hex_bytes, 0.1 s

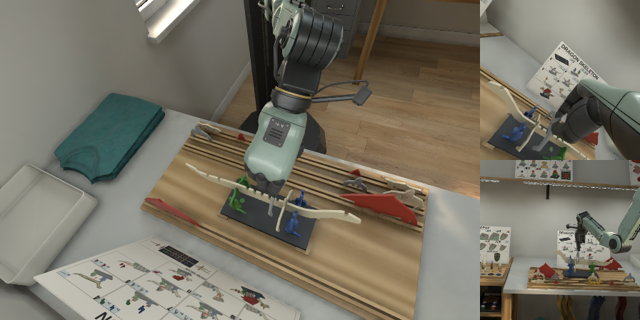R 10 446 221, -8 100 1, -49 -3 -87, 2, tips 20 40 148, 21 69 150, 8 54 76, -13 51 67. Base. Camera 656, -12 84 53, 99 14 0

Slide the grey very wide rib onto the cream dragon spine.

8177FB8567FC81580EFFF800800800800800800800800800800800800800800800
